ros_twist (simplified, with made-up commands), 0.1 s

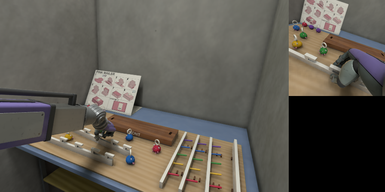R 725 139 51, 2 37 -93, 100 -4 0, 26, tips 16 27 122, 24 68 123, 6 68 123, -9 32 78, -18 32 71. Base. Camera 145 -411 515, 84 45 -30, 49 -87 4

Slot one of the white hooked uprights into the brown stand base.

twist: {linear: {x: 0.000, y: 0.015, z: -0.044}, angular: {x: -0.03, y: -0.03, z: -0.04}}
gripper: {position: 0.021}
thumb: {thumb_x: -0.004, thumb_y: 0.025, thumb_z: 0.000}
index: {index_x: 0.000, index_y: -0.031, index_z: 0.000}
middle: {middle_x: 0.000, middle_y: -0.026, middle_z: 0.000}
ring: {ring_x: 0.000, ring_y: 0.000, ring_z: 0.000}
little: {little_x: 0.000, little_y: 0.000, little_z: 0.000}
cmd_vel: {linear: {x: 0.000, y: 0.000}, angular: {z: 0.00}}
